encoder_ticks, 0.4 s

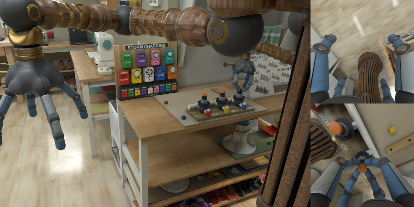R joints 102 55 -92 127 60 -108 116, 433 -504 140, -1 1 -100, -9 -100 -1, 22, tips 0 -21 179, 22 0 178, 0 20 179, -20 1 178. L joints -5 88 83 123 -92 -96 61, 375 624 327, -1 0 -100, 100 -1 -1, 195, tips 0 110 179, 110 0 179, 0 -110 179, -110 0 179. Torso joints 371. Camera -231 768 639, 68 -60 -41, -66 -75 0
3206,2679,1002,3488,2736,814,3362,22,0,-21,179,22,0,178,0,20,179,-20,1,178,1992,3055,2996,3446,996,952,2744,195,0,110,179,110,0,179,0,-110,179,-110,0,179,371

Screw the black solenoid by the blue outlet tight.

3205,2634,1027,3488,2707,776,3564,7,0,-11,173,10,-1,172,1,6,172,-6,-2,170,1992,3054,2997,3446,997,952,2745,195,0,110,179,110,0,179,0,-110,179,-110,0,179,372
